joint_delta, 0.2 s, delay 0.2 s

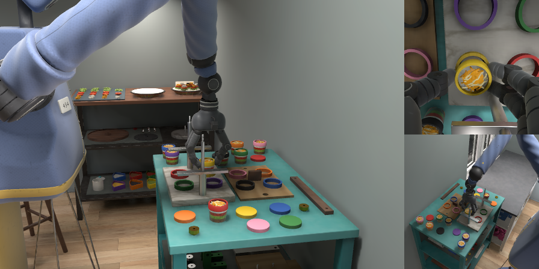R joints 127 16 -127 123 -49 18 8, 593 -1 73, -2 2 -100, -100 -8 2, 43, tips 0 -33 176, 15 32 178, -15 33 178. Torso joints 615. Base. Camera 454 -1282 530, 9 96 -27, 100 -9 0

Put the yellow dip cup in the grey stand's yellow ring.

R501500501500499501501507t500496500i500505500m500504500 B500500500
